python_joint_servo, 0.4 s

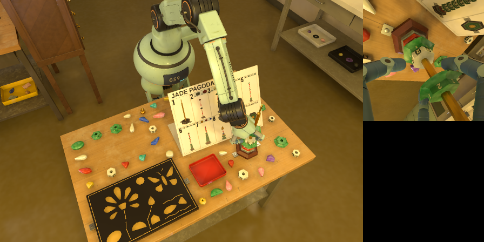R joints 2 44 83 36 51 -118, 564 89 129, 1 46 -89, -1 89 46, 58, tips 0 -37 139, 33 19 139, -32 19 138. Torso joints 270. Base. Camera 991 -418 1029, -55 26 -79, 44 90 -2
arm.servo_j([0.043, 0.773, 1.450, 0.633, 0.895, -2.057])
arm.gripper.move(0.058)
arm.move_thumb(0.000, -0.037, 0.139)
arm.move_index(0.033, 0.019, 0.139)
arm.move_middle(-0.032, 0.019, 0.138)
torso.move(0.270)
base.move(0.000, 0.000, 0.000)

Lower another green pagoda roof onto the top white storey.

arm.servo_j([0.042, 0.833, 1.441, 0.656, 0.850, -2.093])
arm.move_thumb(0.000, -0.038, 0.139)
arm.move_index(0.032, 0.019, 0.139)
arm.move_middle(-0.032, 0.018, 0.138)
